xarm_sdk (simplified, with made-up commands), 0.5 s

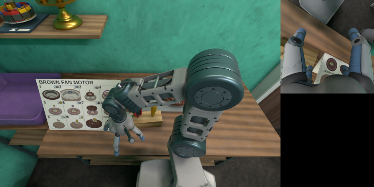R 258 297 934, 0 -1 -100, 9 100 -1, 160, tips 0 -93 157, 94 0 157, 0 93 158, -93 0 158. Base. Head 9 51. Camera 15 176 1555, 62 10 -78, 16 -99 0
arm.set_servo_cartesian([257.9, 297.2, 933.6, -179.7, 0.1, 174.9])
arm.set_gripper_position(850)
arm.move_thumb(0.0, -93.4, 157.4)
arm.move_index(93.7, 0.0, 157.2)
arm.move_middle(0.0, 93.3, 157.5)
arm.move_ring(-93.5, 0.0, 157.6)
base.move(0.0, 0.0, 0.0)
head.move(9.4, 50.9)

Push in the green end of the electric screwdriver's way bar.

arm.set_servo_cartesian([265.2, 285.7, 934.0, -179.9, 0.1, 175.0])
arm.move_index(93.6, 0.0, 157.3)
arm.move_middle(0.0, 93.1, 157.2)
arm.move_ring(-93.1, 0.0, 157.5)
head.move(9.2, 50.9)
